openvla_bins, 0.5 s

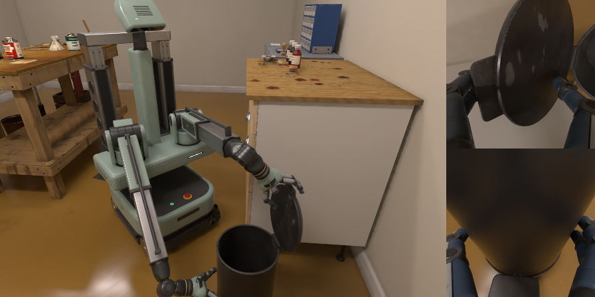R 3 571 1112, 88 18 43, 32 45 -84, 126, tips 0 -84 140, 12 84 140, -12 80 142. L 233 179 980, 65 64 41, -75 61 24, 93, tips 0 56 145, 12 -55 147, -12 -55 147. Camera 1177, 1 -88 -47

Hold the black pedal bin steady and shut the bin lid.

128 128 128 128 128 128 255 128 128 128 128 128 128 128 128 128 118 128 125 128 127 129 191 128 128 128 128 128 128 128 128 128
